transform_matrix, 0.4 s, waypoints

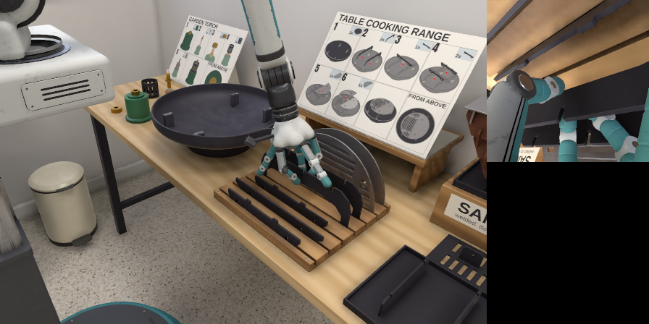R 537 -233 65, 8 -36 -93, 100 3 7, 21, tips 0 -19 147, 112 -36 130, 11 15 146, -11 15 147, -112 -36 130. Base. Camera -51 -716 568, 54 65 -53, 77 -63 1
matrix: -0.008 0.997 0.076 0.537 0.934 0.034 -0.356 -0.233 -0.358 0.068 -0.931 0.065; gripper: 0.021; thumb: 0.000 -0.019 0.147; index: 0.112 -0.036 0.130; middle: 0.011 0.015 0.146; ring: -0.011 0.015 0.147; little: -0.112 -0.036 0.130
base: 0.000 0.000 0.000

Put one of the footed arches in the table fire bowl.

matrix: -0.008 0.997 0.076 0.536 0.934 0.034 -0.356 -0.233 -0.358 0.068 -0.931 0.066; gripper: 0.022; index: 0.113 -0.037 0.129; middle: 0.011 0.016 0.147; ring: -0.011 0.016 0.147; little: -0.113 -0.037 0.129
